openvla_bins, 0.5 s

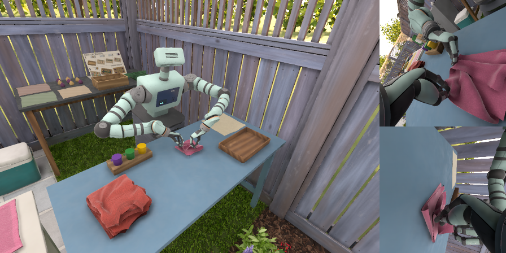R -61 123 1199, 46 89 3, 72 -39 57, 0, tips 11 46 102, 18 36 103, 2 41 105. L 34 120 1157, -1 92 38, 94 -12 33, 0, tips 13 -38 102, 21 -45 104, 4 -45 104. Base. Camera 775, 4 -85 -53

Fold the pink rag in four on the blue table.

128 128 128 128 128 128 0 128 128 128 128 128 128 128 128 128 127 116 131 115 130 124 0 128 128 128 128 128 128 128 128 128 128 128 128
